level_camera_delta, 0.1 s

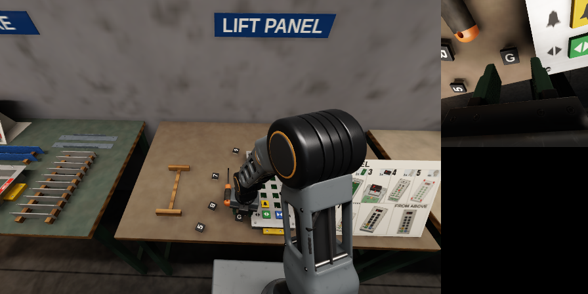R 83 684 337, 1 100 0, 99 -1 -17, 46. Base. Camera 758, 0 72 70, 100 0 0

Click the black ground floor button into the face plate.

R491502500500501500500 B500500500
